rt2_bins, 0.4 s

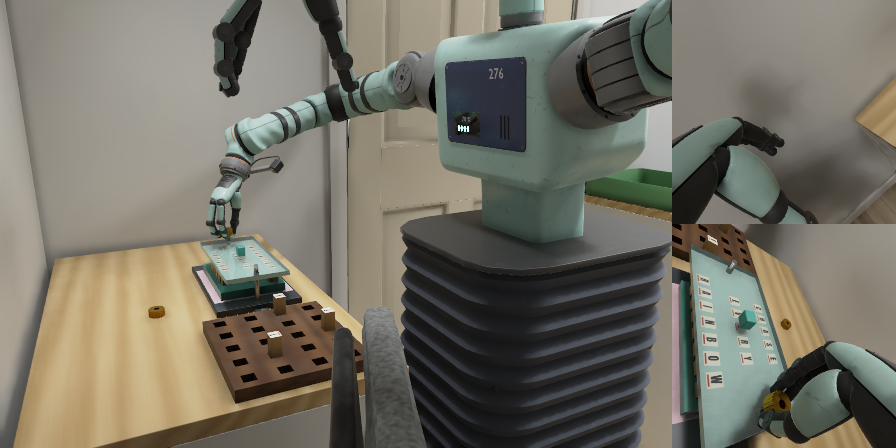R 427 -364 67, 0 -1 -100, 77 64 0, 18, tips 13 23 105, 18 52 105, 3 54 105. L 498 267 355, 0 0 -100, -100 0 0, 81, tips 13 10 103, 18 -89 104, 3 -90 105. Base. Camera 638 671 350, -39 -89 -25, -92 40 -1

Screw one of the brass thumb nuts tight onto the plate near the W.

0 128 128 132 128 128 128 245 128 128 128 128 128 128 128 128 128 128 128 128 128 128 128 0 128 128 128 128 128 128 128 128 128 128 128 128
